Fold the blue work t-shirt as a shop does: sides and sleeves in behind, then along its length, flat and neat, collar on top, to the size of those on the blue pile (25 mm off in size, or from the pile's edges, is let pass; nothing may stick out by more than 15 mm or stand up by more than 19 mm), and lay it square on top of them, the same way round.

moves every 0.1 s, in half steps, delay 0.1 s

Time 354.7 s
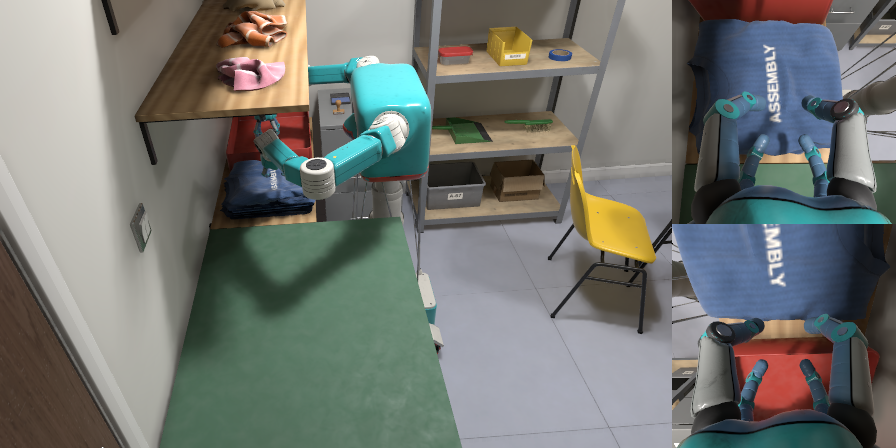C538 R419740700502599483426513566060t500463623i537500623m500537624r463500623e449705771 L432737640497579561568457559055t500534623i534500623m500466623r466500623e476694548

R493504486506500502500t500512500i488500500m500487500r512500500 L516504501480500499500t500493498i490500498m500510498r510500498
R493508484506500500500t500505500i489500500m500494500r511500500 L518508499476500497500t500497500i498500500m500502500r502500500
R491512482506500500500t500505500m500495500r506500500 L520512499472500497500t500498499i498500499m500503499r502500499
R489514480508498502500t500504499i495500498m500494498r504500498 L522516501470500497500t500488496i485500494m500516494r515500494
R489516480508498502500t500511496i487500494m500484494r512500495 L522518503468500499500t500498501i498500501m500502501r502500501
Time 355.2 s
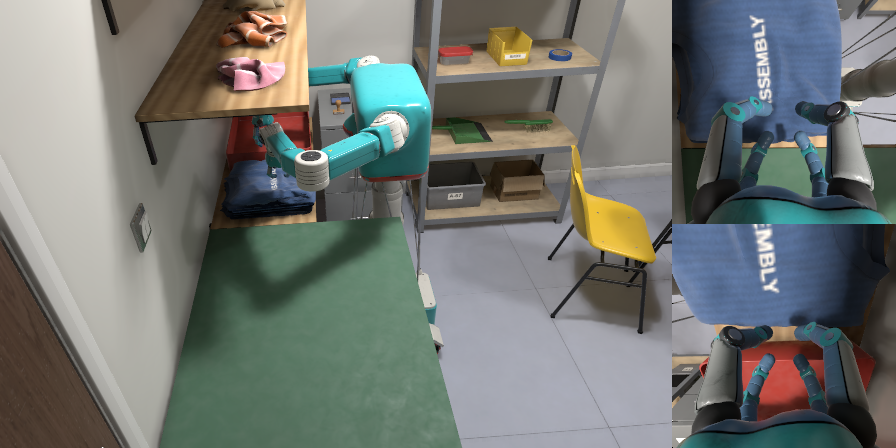C538 R416743696501599489426508567035t500476623i524500624m500524624r476500623e447705766 L436741639498590543567470568036t500525623i526500622m500475622r474500622e472689552

R489518482508500502500t500501500i499500500m500499500r501500500 L520520501468500499500t500496499i494500498m500507498r506500498
R489520484508500502500 L520522503470500497500t500489495i484500493m500516493r516500493
R491522484508500500500 L518522503470500497500t500502501i503500502m500497502r497500502
R493522484508500500500i503500501r497500501 L514524501470500499500
R495522486506500500500 L512522500474500499500m500488505
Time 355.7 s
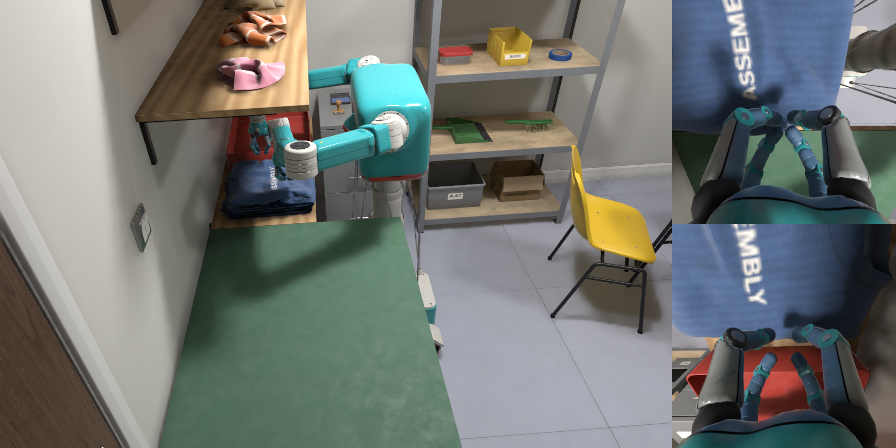C538 R412750691500600497425503566030t500478623i522500623m500521623r479500623e445705757 L441748639500599515567489574017t500517621i514500620m500486620r486500620e464686561

R494518490504500502500m500501500 L510518502480500499500
R496512494504500502500 L508514502484500499500
R500506496 L506508500
hold
hold
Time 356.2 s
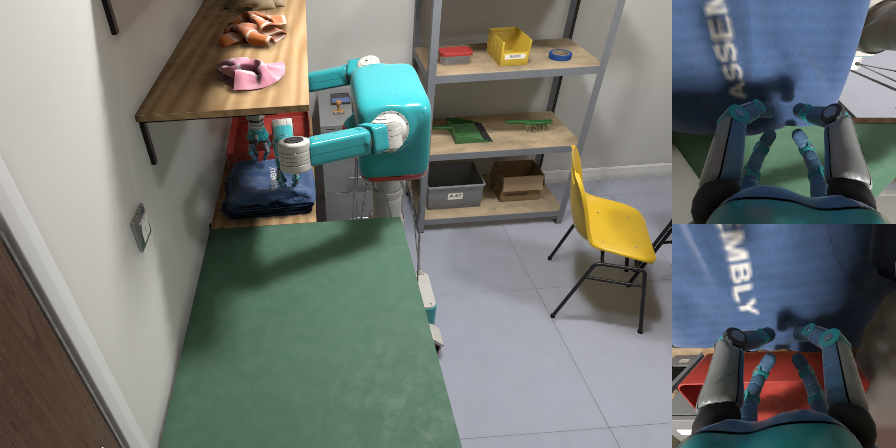C538 R411754689500600500425500566031t500478623i523500623m500522623r477500623e445707752 L443753639500600500567500575031t500523623i523500623m500478623r478500623e459686569

hold
R502504502 L502504500
R502512502 L502514500
R500520502 L502522500e496508504
R500526502 L502526500
R502528502 L504528500
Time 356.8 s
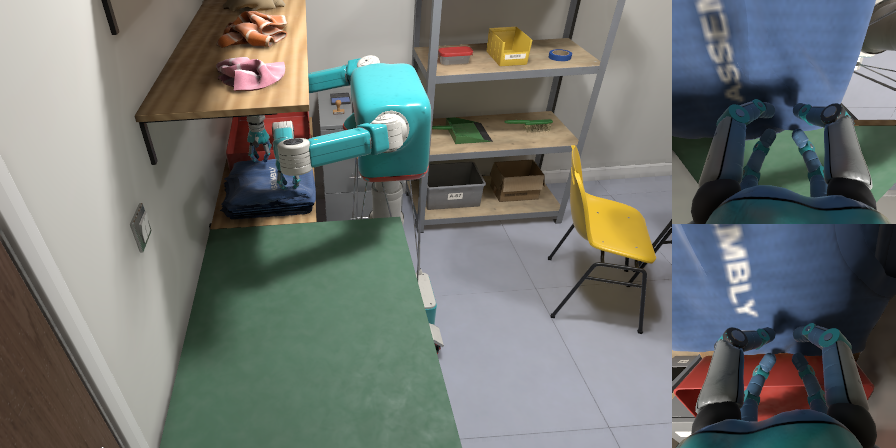C538 R411757690500600500425500567031t500478623i523500623m500523623r477500623e445708752 L443756638500600500567500575031t500523623i523500623m500477623r477500623e459688569

R502528502 L504530498
R500520502 L502524498
R502514502 L502516500
R502508500 L502506500
L502502500
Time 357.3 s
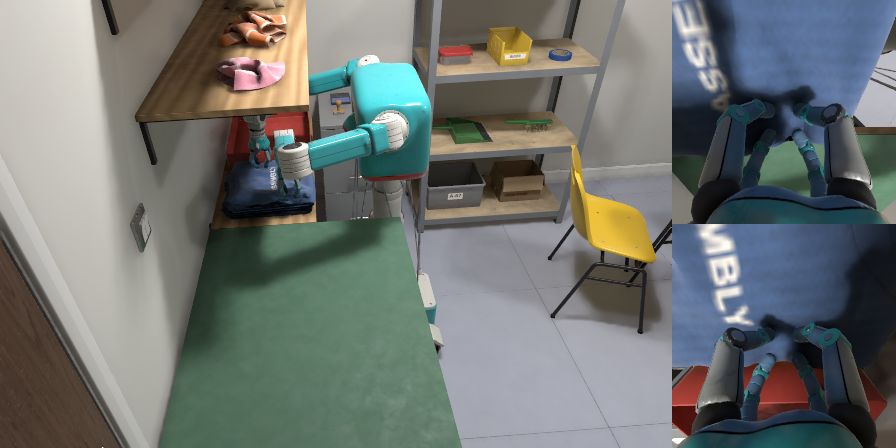C538 R410764690500600500425500567031t500478623i522500623m500522623r477500623e446712753 L443763638500600500566500575031t500522623i523500623m500478623r478500623e459692570

Rt500499500
hold
hold
R502500500500502498500m500501500 L502500500
R502502500 L502502500t500501500r499500500
R502502500500500500500 L502504500
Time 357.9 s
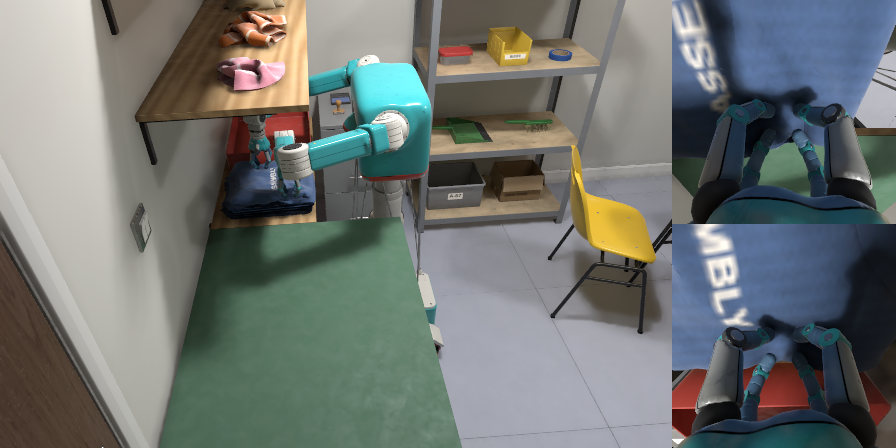C538 R411765690500600500426500567031t500477623i522500623m500522623r478500623e446712752 L443764638500600500566500575031t500522623i523500623m500478623r478500623e459692570

R502502500i501500501
R502502500
R500504500r499500501 L502504498t500501501m500499500
Rt500499501i502500501 Lr499500501
L502504500
R502504500
Li501500500
hold
Lt500502501
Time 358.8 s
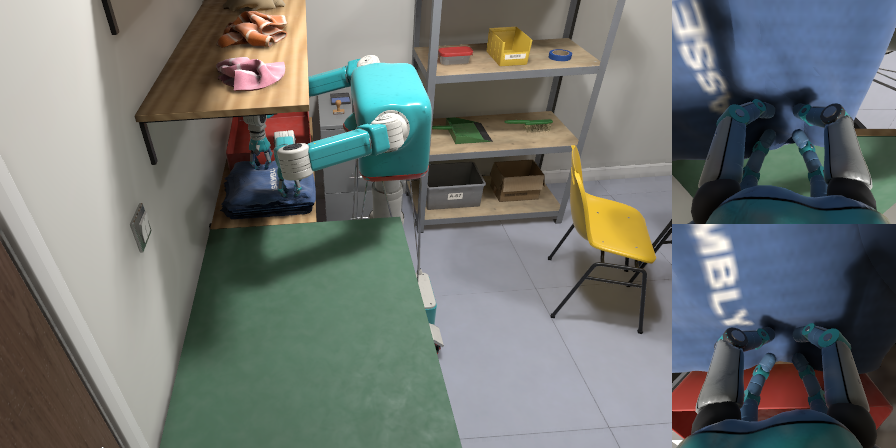C538 R411765690500600500426500567032t500477623i522500623m500523623r478500623e447712752 L443764638500600500566500575032t500522623i523500623m500477623r477500623e459692570

Rm500502501
Rr499500500
hold
Ri502500500
Rt500499500
R500496500 L502498498
R500488500i502500501m500501501 L502488498t500502501
R502478500 L502478500498502500500
R504468500502500500500r499500501 L500470500m500500501
R508464500i500500501 L496466500
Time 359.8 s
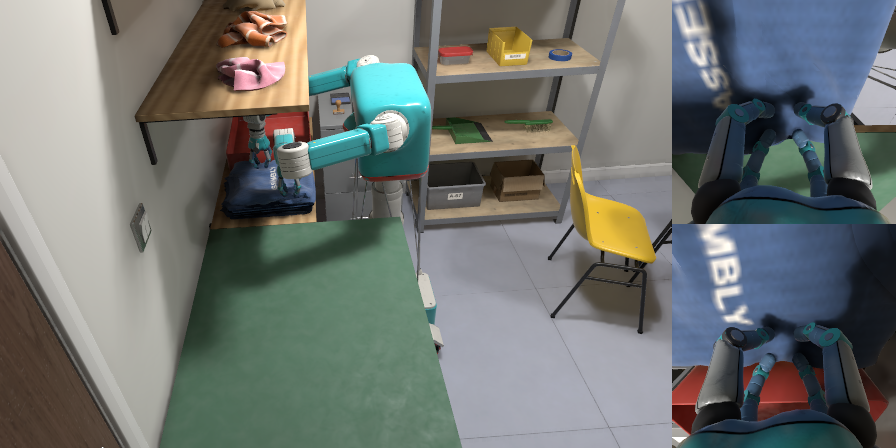C538 R411762690500600500426500567033t500477623i524500623m500524624r477500623e446712752 L443761638500600499567500574033t500524624i523500623m500477623r477500623e459691570

R516464501i499500500m500499499r501500500 L492466498t500499499
R526472503t500501500r501500499 L484474495m500501499r500500499
R534482505i499500499 L478482495
R538492503 L478490495
R538496501 L478496493
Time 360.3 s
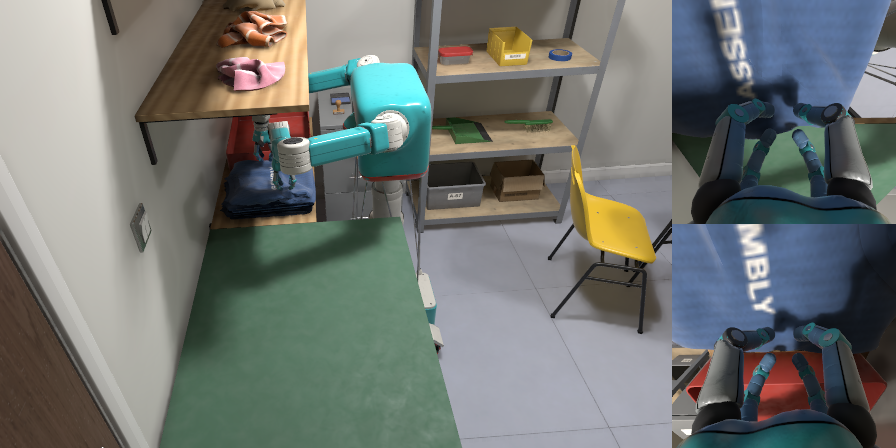C538 R417756691500600501426500567032t500478623i523500623m500523623r478500623e446709755 L439755637500600499567500574031t500523623i523500623m500478623r477500623e459687570

R536496503 L478498493
R534496503 L480498495
R528498503 L484498497
R522498503 L488498498
L494498498
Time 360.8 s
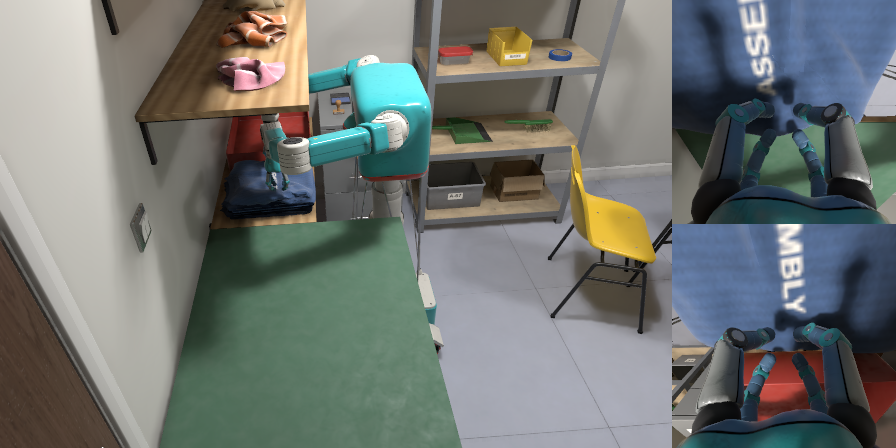C538 R425756691500600501426500567031t500478623i523500623m500523623r478500623e447711758 L433755636500600500567500574031t500523623i523500623m500478623r477500623e459688570

R506496500
hold
hold
R500508500 L502508500
R500520500 L500520502
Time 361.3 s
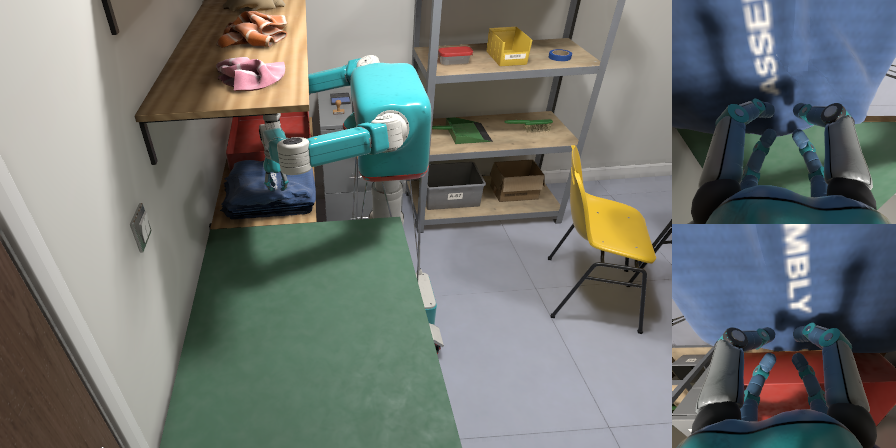C538 R426756691500600501426500567031t500478623i523500623m500523623r478500623e447711759 L432755636500600500567500574031t500523623i523500623m500478623r477500623e459688570

R502526498498498500500 L500524502
R502524500 L500522502
R502522500 L500522502
R502520498 L500522502502498500500
R502514500 L500514500
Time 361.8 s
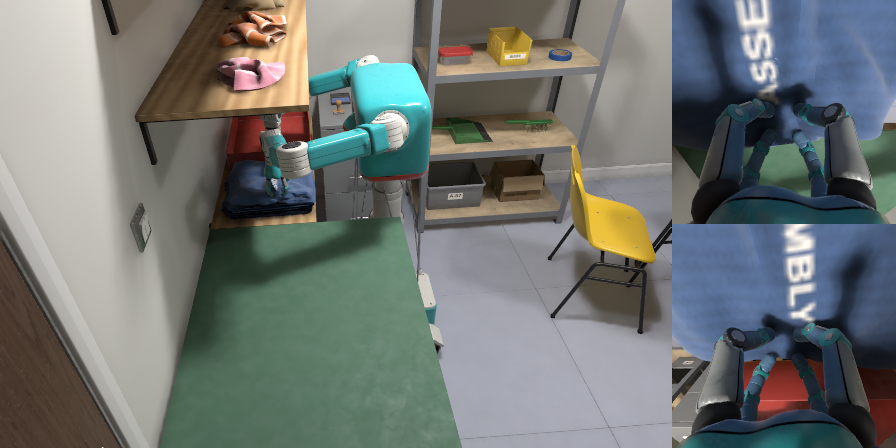C538 R426763691500600500425500566031t500478623i523500623m500523623r478500623e448715759 L432762636500600500567500574031t500523623i523500623m500478623r477500623e458692571

L502502500m500499501r500500501
Li500500501
Rt500499500
Rr499500501
Rm500501501 L502500500m500499501
R502502500 L502502500
L502504500i500500499
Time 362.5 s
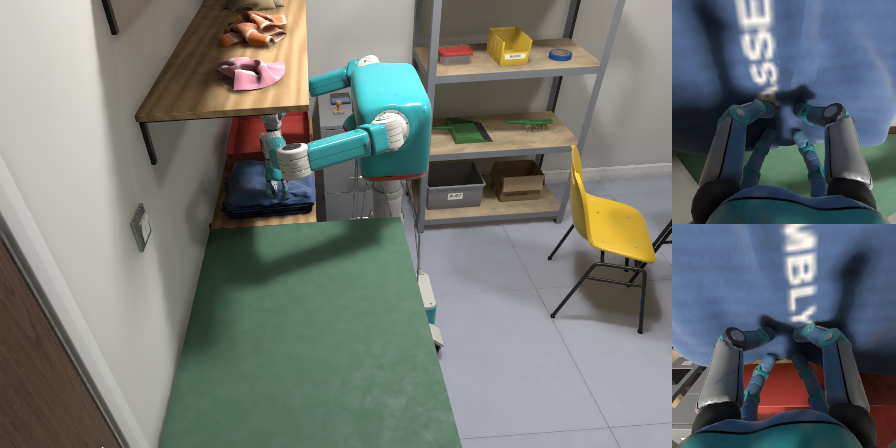C538 R426764691500600500425500566031t500477623i523500623m500522623r477500623e449716759 L432763637500600500566500575031t500523623i522500624m500478623r477500623e458693571

R500502500 L502504500m500498500
R500502500 Li501500500
L502504500t500500501
R502504500i500500501
L502504500
Li501500501m500498501
Rm500502501 L502506500r501500500
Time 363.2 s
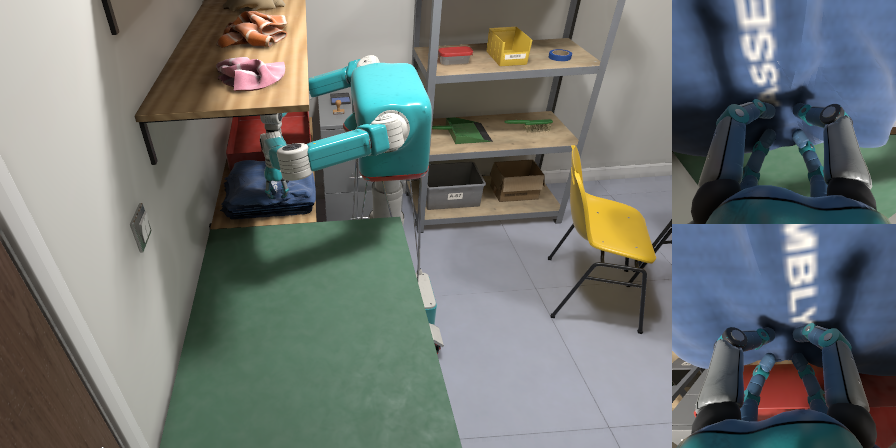C538 R426765691500600500425500566031t500478623i522500623m500522623r477500623e449716759 L431764637500600500567500575031t500522624i522500623m500477623r477500623e458693571

R500504500 Li502500501
Lt500501500
hold
Rt500498501
Ri501500500 Lt500501500
hold
Rm500503501 Lm500498502
R502498500 L502500500r500500499
R502490500 L502492500
R500480500r499500500 L502482500i502500501
R502472500m500502500 L502472500i502500501r499500501
R508466500t500501500m500500499 L498466500498502500500i501500500m500499500
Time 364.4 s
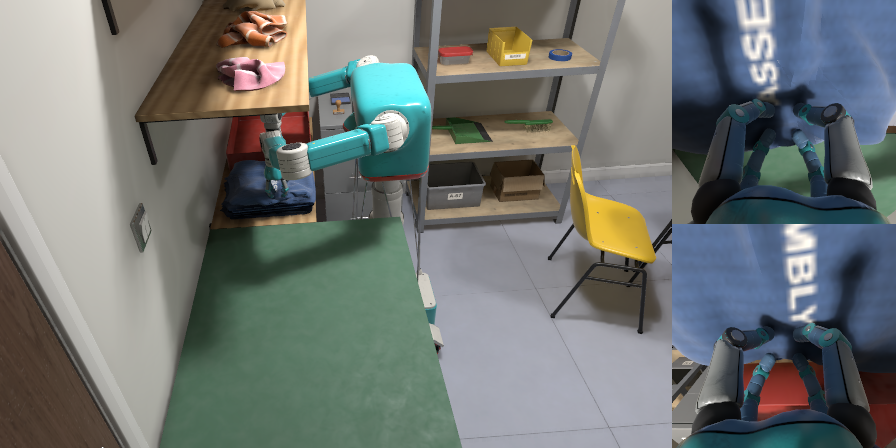C538 R426763691500600500425500566034t500476624i523500623m500524624r477500623e448716759 L432762637500600500567500575033t500523623i523500623m500477624r478500622e458692571

R516464501m500499500r501500500 L490464500i499500500m500501499
R524468501m500498500r501500500 L480470499500500500500i499500499
R532478501 L472480499m500501499
R538488501e500494508 L470488499
R540494502e498482512 L468494499
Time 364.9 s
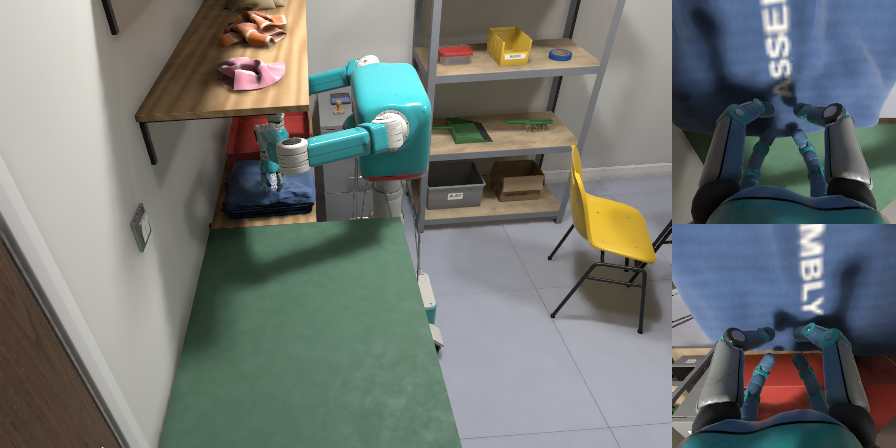C538 R431756691500600500425500566032t500477624i523500623m500523624r477500623e448713760 L427755636500600500567500574032t500523623i523500623m500477624r477500623e458689572

R538496501e498482510 L470496501
R536496501500502500500 L472496499
R532496501 L476496499
R526498501 L480498499
R516498501 L488498500
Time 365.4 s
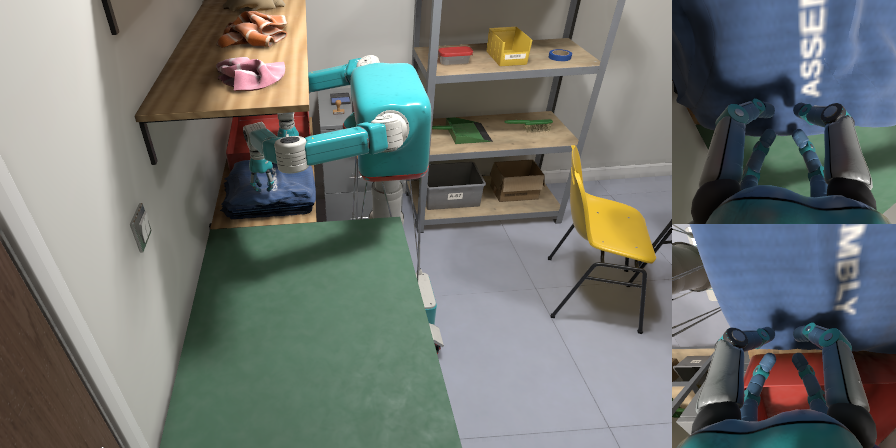C538 R441755692500600500426500567032t500477624i523500623m500523623r478500623e448711762 L419755636500600500567500574032t500523623i523500623m500477623r477500623e456689575

R508498500 L496498500
hold
hold
R502500500 L502498500
R500510500 L502508502
R500520500 L502520502
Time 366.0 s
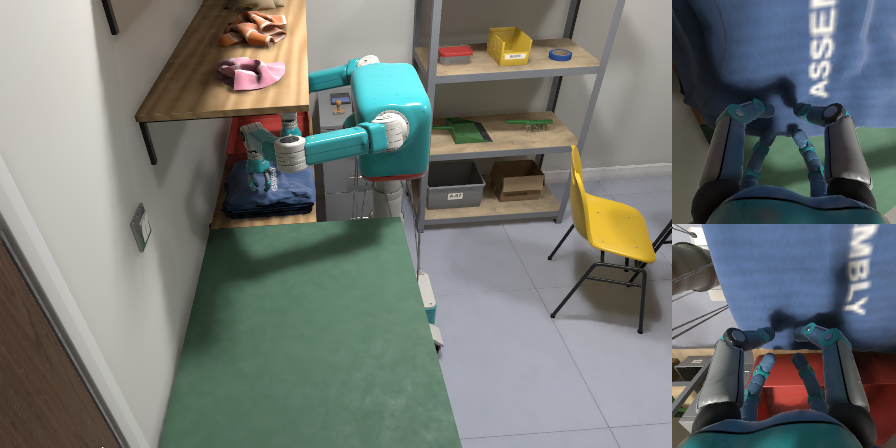C538 R443756692500600500426500567032t500477624i523500623m500523623r478500623e448711763 L417755636500600500567500574032t500523623i523500623m500477623r477500623e456690576

R502524500 L502524502
R502524500 L502522502
R502522500 L504522502
R502522500 L504522502
R502514500 L502514502
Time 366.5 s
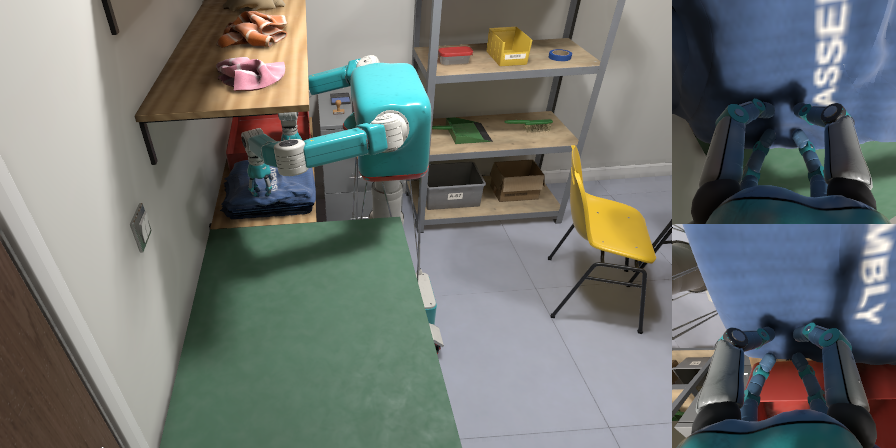C538 R442763692500600500426500567032t500477624i523500623m500523623r478500623e449715763 L417761637500600500567500574032t500523623i523500623m500477623r477500623e455693577

hold
Lt500499500i500500501
Rt500499500i499500500
hold
Rr499500500 L502502500i501500501
R500502502t500499500
L502504500
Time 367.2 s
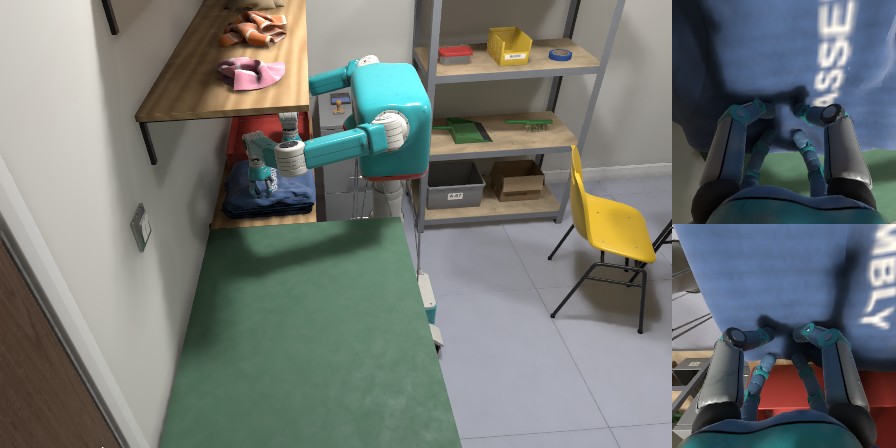C538 R443765692500600500426500567031t500478623i522500623m500522623r478500623e449716763 L417763637500600500567500574031t500522623i522500623m500478623r477500623e455694578

R502502500502500500500m500501500 Lt500501500
R502502500
Ri501500500 L502504500i502500500
R500504502m500501500
L502506500m500499501
R502502502500500500500m500501500
R502504500 L502504500500500500500i502500501
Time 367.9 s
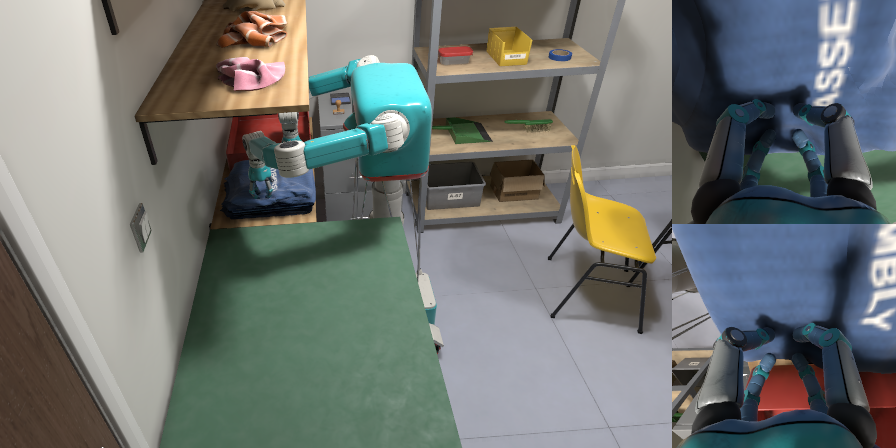C538 R443765692500600500426500567031t500477623i523500623m500522623r477500623e449716763 L417763637500600500567500574031t500523623i522500623m500478623r478500623e455695578

R500504500 Lr499500500
hold
L502506500
hold
Li502500501
Rt500499501 Lr499500501
Lm500499501
R500502502t500492501i507500500m500507500r493500500 L502502500t500506500i508500501m500493501r493500501
R500492502t500482500i517500500m500518500r483500499 L502494500t500517500i518500500m500482500r483500500
R502478502t500470499i529500499m500529499r471500498 L500484498t500528499i529500499m500471499r471500499
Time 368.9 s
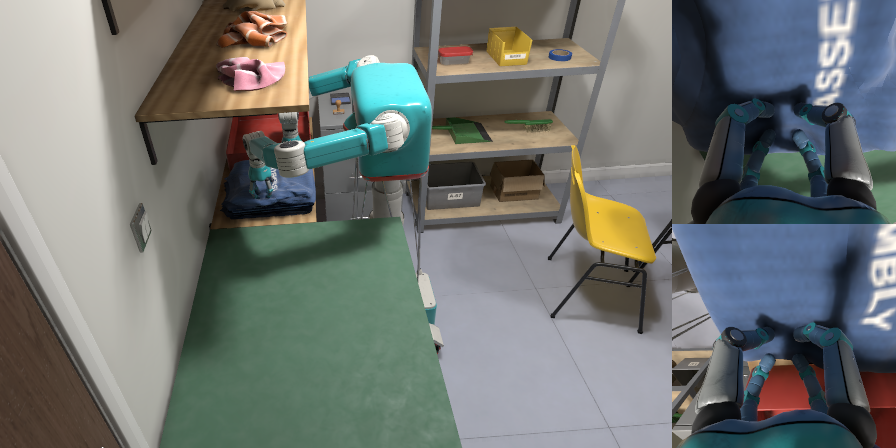C538 R442765692500600500426500567036t500476623i524500623m500525622r475500623e449716763 L417763637500600500567501574036t500525623i525500623m500476623r476500623e455694578

R502466502t500462497i538500497m500538497r470500499 L500472496502498498500t500536497i538500496m500461497r461500497
R500456502498500500500t500465495i532500498m500531498r473500500 L502462494504498500500t500527499i540500494m500456493r457500493
R492450506492500500500t500477499i525500500m500524500r476500501 L504456490510500500500t500522500i526500498m500460492r471500498
R480450509488500500500t500490502r483500500 L509452484516500501500t500512501i512500501m500484499r487500501
R470452511486500499500t500499503i505500501r491500500 L513454476518500501500t500506501m500500503r500500503
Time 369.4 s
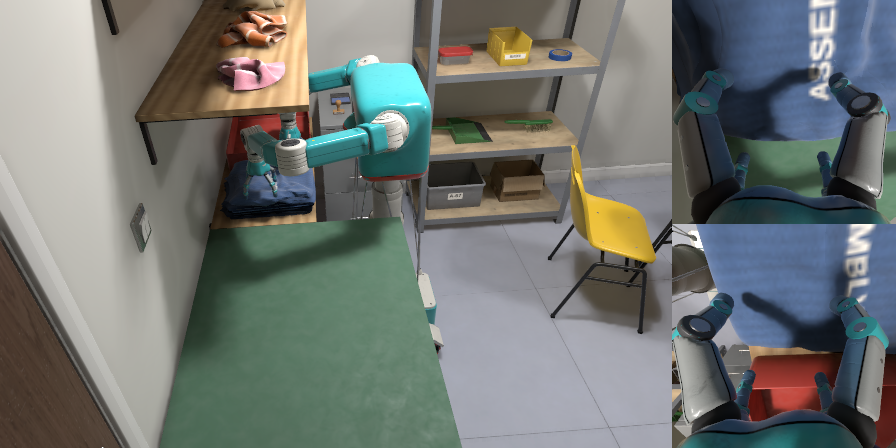C538 R441755693500600496426503567126t500428621i570500622m500569622r434500623e449712764 L417755636500600505566496575126t500568622i573500620m500421618r425500620e457691574

R462456511486500499500t500501502m500501501r497500500 L515458473518500501500i498500503m500509506r504500503
R459460512486500499500 L515464473518500501500
R459466516484500499500 L513468472520500503500m500504502
R457468518480500499500 L513470470522500503500i499500500
R457472518480500497500 L515474471524500501500
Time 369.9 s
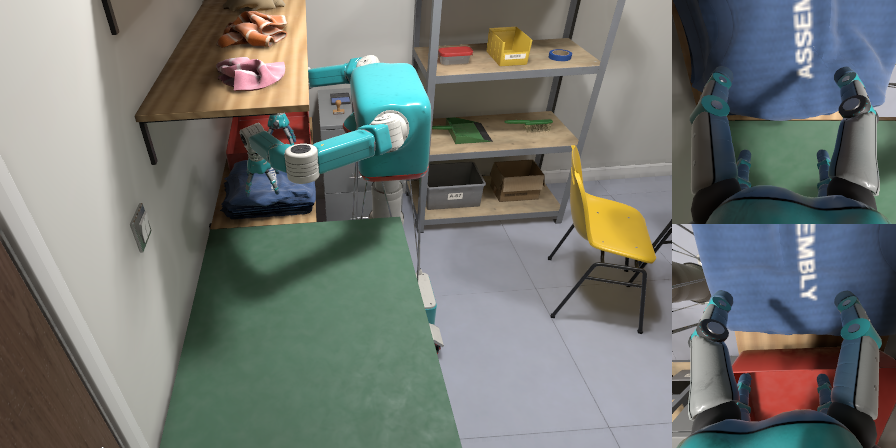C538 R430745696501598482426513566126t500428623i572500623m500572623r428500623e450708772 L421745629499597523567484573126t500572623i572500623m500428623r428500623e465688560

R459478516482500499500 L515478473524500501500
R463482515484500499500 L513482476520500501500
R469486515488500500500 L511486480516500501500
R478490511492500500500 L509490486512500500500
R490492506
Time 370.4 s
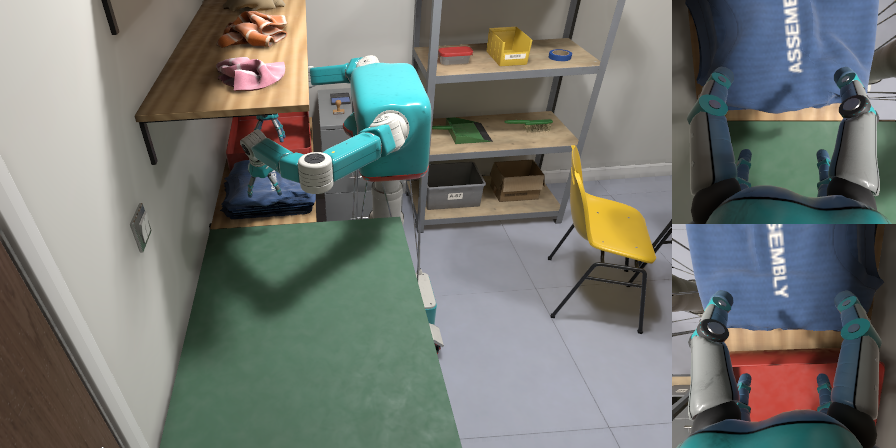C538 R420741700502595468426523563126t500428623i572500623m500572623r428500623e452709777 L424741622498591541567471568126t500572623i572500623m500429623r428500623e475690549

R498494502498500500500 L502496498
hold
hold
L510498504496500500500t500495500i495500500m500505500r505500500
L520500511492500500500t500488500i488500500m500512500r512500500
